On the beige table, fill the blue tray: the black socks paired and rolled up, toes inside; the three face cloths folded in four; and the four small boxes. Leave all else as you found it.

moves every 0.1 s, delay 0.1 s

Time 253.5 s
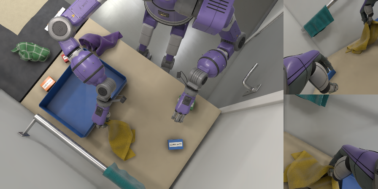C582 R455797258511597477448486415000t513545622i519559626m503558626r488551622e418731348 L539802269484592465536539585041t515481625i521425625m504425625r487424622e608785358

L468505494494506506500m500498500
L465505494494507506500
L465505494494507506500
L465505493493507507500
L465506493493506507500
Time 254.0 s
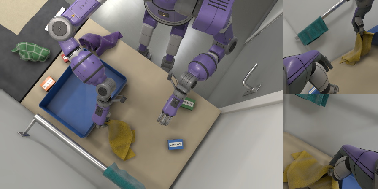C582 R455797258511597478448486415000t513545622i519559626m503558626r488551622e418731348 L521805266471586458541550576049t514485625i521421625m504421625r487420622e599790355

L465506494494506506500
L468506495495505505500
L479504497497503503500
hold
hold
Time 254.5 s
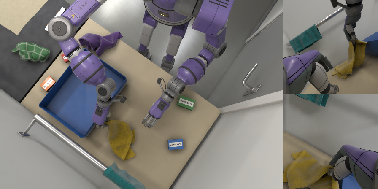C582 R455797258511597478448486415000t513545622i519559626m503558626r488551622e418731348 L504807263459578454543562566049t515485625i521421625m504421625r487420622e588793352

hold
hold
L485504497498502502500
L471508495496503504500
L464511495496502504500
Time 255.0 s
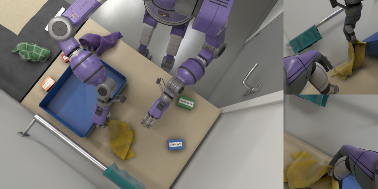C582 R455797258511597477448486415000t513545622i519559626m503558626r488551622e418731348 L501808262457577453543563565049t515485625i521421625m504421625r487420622e587794352

L465511496497501504500
L465511496497501503500
L466511496497500503500
L474509497498500502500
L482506498499500501500
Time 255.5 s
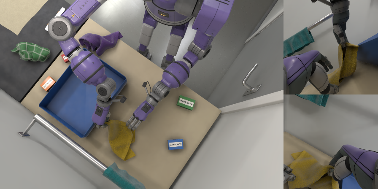C582 R455797258511597478448486415000t513545622i519559626m503558626r488551622e418731348 L482813260451571449539570560049t515485625i521421625m504421625r487420622e568796351

L490503496
L494501495500500501500
L494500493
L493500490
L492501490
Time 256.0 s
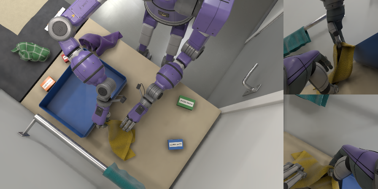C582 R455797258511597477448486415000t513545622i519559626m503558626r488551622e418731348 L476815257450570449538571559049t515485625i521421625m504421625r487420622e561796349

L492501490
L492500490
L493500490
L494500493
L496500495
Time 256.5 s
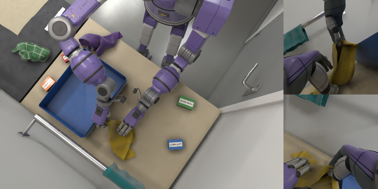C582 R455797258511597477448486415000t513545622i519559626m503558626r488551622e418731348 L472816252450570449538571559049t515485625i521421625m504421625r487420622e556794344

hold
hold
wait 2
L501500500t501498500i500501500r500504500
L502499501t501489499i500505500m500502500r500506500
L503499502t502478496i499511499m500506499
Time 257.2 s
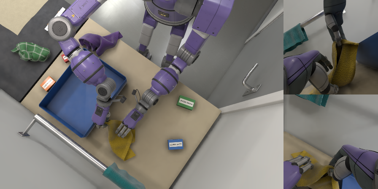C582 R455797258511597477448486415000t513545622i519559626m503558626r488551622e418731348 L471815251450570449538571559048t515484625i521421625m504421625r487422622e555793343

L503499502t502469491i499517497m500510498
L502498502t502473491i499517496m500511498r500504500
L502498501t502482494i500514497m500510499r500506500
L502499501t501490497i500510498m500508499r500508500
L502499502t501490496i500511497m500506499r500507500
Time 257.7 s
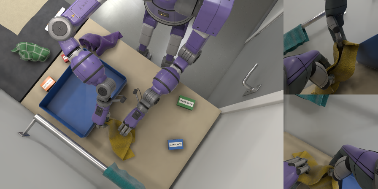C582 R455797258511597477448486415000t513545622i519559626m503558626r488551622e418731348 L472815251450570449538571559006t517456619i521437623m504434623r487430622e557794344

L503498502t501488496i500512497m501506499r500506500
L503498501i500513496r500505500
L503499501t501486495i499514496m500506499
L502499502t501485493i499516495m500507498r500503500
L502499502t501484493
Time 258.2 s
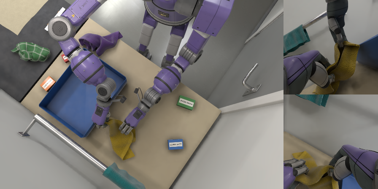C582 R455797258511597478448486415000t513545622i519559626m503558626r488551622e418731348 L474814252450570449538571559004t517456620i521437625m504437624r487439622e559794344

L503499502i500517494m500507498r500503500
L503499501t501483492m500507498
L502499501i499518494m500508498r500502500
L501499501t501482492
Lr500501500
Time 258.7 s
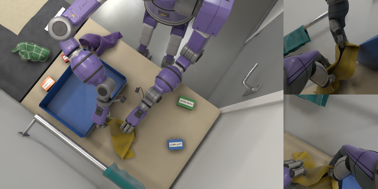C582 R455797258511597478448486415000t513545622i519559626m503558626r488551622e418731348 L475813253450570449538571559003t518456621i521437625m504439625r487442622e560795345

Lt501481491i499519493m501508497r500502500
Lt501480491
Lr500502500
hold
L500499500i499520493
L499497498t500488495i499515495m500506498r500499500
L498494497t498502500i500507498m500502499r500495500
L499494497t498516503i500496499m500494500r500489500
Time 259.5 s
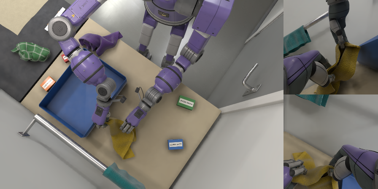C582 R455797258511597477448486415000t513545622i519559626m503558626r488551622e418731348 L475812253450570449538571559003t517456621i520437626m504439625r487444622e560795345

L500495499t498513503i501501500m500499500r500495500
L502497501t498517502i500494500m500493500r500492500
L503498503t499509501i500495500
L503499502t500505500
Li500498500
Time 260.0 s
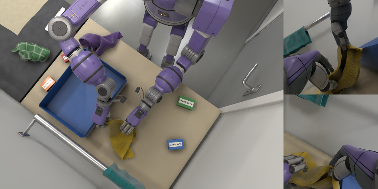C582 R455797258511597478448486415000t513545622i519559626m503558626r488551622e418731348 L475810253450570449538571559028t515475625i521433625m504432625r487432622e561795344

Lt500499500
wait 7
L502498498t500499500i500501500m500501500r500501500
L504495496t500496499i500502500r500505500
L505494495t501491498i500504499m500502499
L505494496t500499500i500501500m499500500r500503500
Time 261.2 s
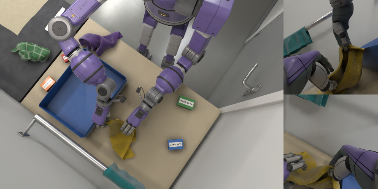C582 R455797258511597477448486415000t513545622i519559626m503558626r488551622e418731348 L476809252450570449538571559026t515474624i521432625m504432625r487433622e562794343

L505494495t500496500i500502500m500501500r500503500
L505494495t500502501i500500501r500499500
L505494495t500498500i500501500r500502500
L505495496t501492498i500505499m500503500r500502500
L503497497t500499500i500502500m499500500r500501500
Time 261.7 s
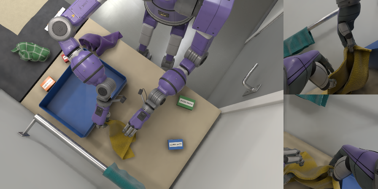C582 R455797258511597477448486415000t513545622i519559626m503558626r488551622e418731348 L479806249450570449538571559020t515469624i521435626m504434625r487436622e565794341

Lt500503500i500500501m500502500r500498500
Lt499506501i500498500
Li500499500
hold
Lt500499500i500501500m500501500r500503500
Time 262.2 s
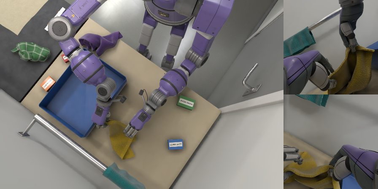C582 R455797258511597478448486415000t513545622i519559626m503558626r488551622e418731348 L480805249450570449538571559019t515470624i521436625m504436625r487436622e566793340

L500499499m499500500r500505500
L500499498t500497500m499500500
L500500499t500497500i500504500m500503500r500504500
L501502502t500496500i500505500m501505500r500506500
Lt500496500i500505500r500506500
L501500501t500496500i500505500m500505500r500506499
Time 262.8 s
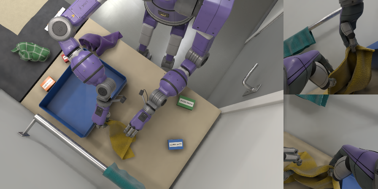C582 R455797258511597478448486415000t513545622i519559626m503558626r488551622e418731348 L480806249450570449538571559012t515467624i521440625m504440625r487443622e566793340

Lt500496500i500505500m500504500r500506499
Lt500496500i500505500m500504500r500506500
Lt500496500i500506500m500505500
Lt500496500i500506499m500505500r501503500
Lt500494500i500507499m500505500
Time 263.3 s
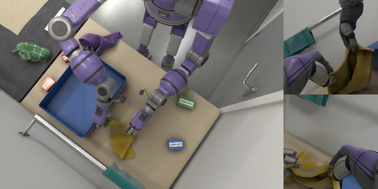C582 R455797258511597478448486415000t513545622i519559626m503558626r488551622e418731348 L480806249450570449538571559002t515463625i521446626m504446625r487452622e566794340

Lt500494500i500507498m500505500
Lt500497499i500503499m500506499
Lt500492497i499506498m500503498
Lt500491497i499506498
hold
hold
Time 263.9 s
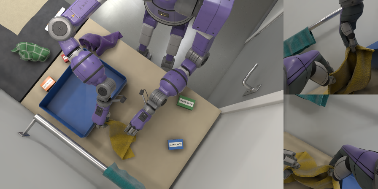C582 R455797258511597477448486415000t513545622i519559626m503558626r488551622e418731348 L480806249450570449538571559001t515464626i522447626m504449626r488453622e566794340

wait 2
Lm500503499
hold
L501498498
L501496495
L501494493
L501494492
L501493492
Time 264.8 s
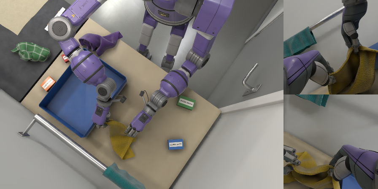C582 R455797258511597477448486415000t513545622i519559626m503558626r488551622e418731348 L480804247450570449538571559001t515464626i522447626m504449626r488453622e567793338

L502493492
L502493493
L502493492
L502494492
L504494492
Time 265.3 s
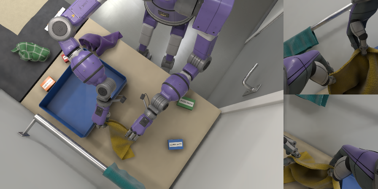C582 R455797258511597477448486415000t513545622i519559626m503558626r488551622e418731348 L481800242450570449538571559001t515464626i522447626m504449626r488453622e568791333

L505495493
L506496493
L507497493
L507497493
L506498494
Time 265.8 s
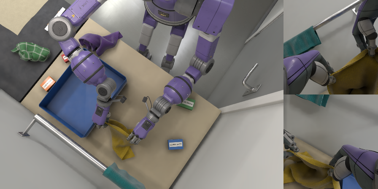C582 R455797258511597477449486415000t513545622i519559626m503558626r488551622e418731348 L484797239450570449538571559001t515463626i522447626m504449626r488453622e570789330

L505499496t500491498
hold
hold
L502501498
hold
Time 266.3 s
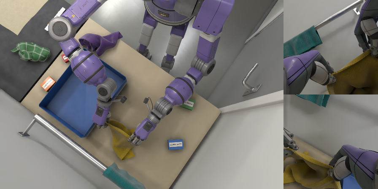C582 R455797258511597477449486415000t514545622i519559626m503558626r488551622e419731348 L485797238450570449538571559000t516463626i522446627m504449626r488453622e572789328

hold
hold
hold
hold
L505501497
L507501496
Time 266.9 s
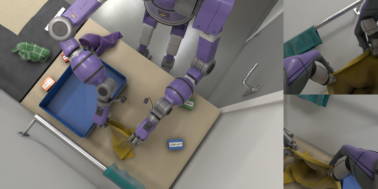C582 R455797258511597477449486415000t514545622i519559626m503558626r488551622e419731348 L485797238450570449538571559000t516463626i522446627m504449626r488453622e572789328

L508500495
L508500494
hold
hold
hold
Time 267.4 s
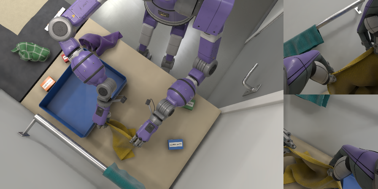C582 R455797258511597477449486415000t515545622i519558626m504557625r488551622e419731348 L487797236450570449538571559000t518461626i522446627m504450625r488453622e574788327

hold
Lt498486495i498511496m501503498
Lt500476490i498516494m501506497
Lt501466483i497522490m501509495
Lt501466483i497523490
Lt501466483i496522490
